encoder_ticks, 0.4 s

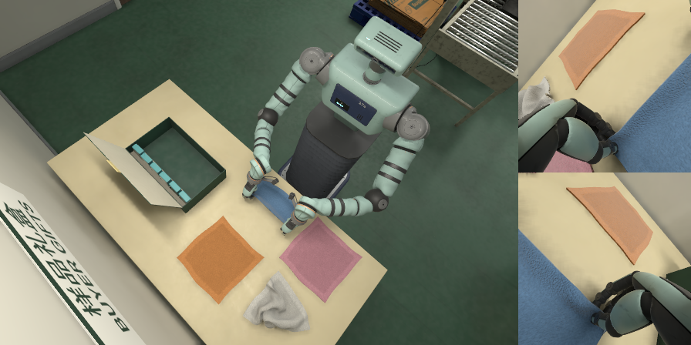R joints 50 15 -24 79 55 -112 73, 572 -108 26, -26 1 -96, 96 -5 -26, 0, tips 13 33 103, 23 45 105, 3 47 105. L joints 57 26 -41 77 66 -100 73, 581 106 24, -26 1 -97, -96 4 26, 1, tips 12 -32 104, 19 -45 105, 4 -46 105. Torso joints 238. Base. Camera 949 142 1257, -35 -22 -91, -65 75 7
2613,2218,1778,2948,2673,770,2879,0,13,33,103,23,45,105,3,47,105,2697,2341,1587,2920,2801,916,2877,1,12,-32,104,19,-45,105,4,-46,105,238,0,0,2048

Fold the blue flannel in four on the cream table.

2624,2218,1780,2933,2673,775,2872,21,13,22,105,17,56,105,3,55,105,2707,2337,1590,2903,2803,919,2868,18,13,-24,104,17,-55,105,3,-55,105,238,0,0,2048
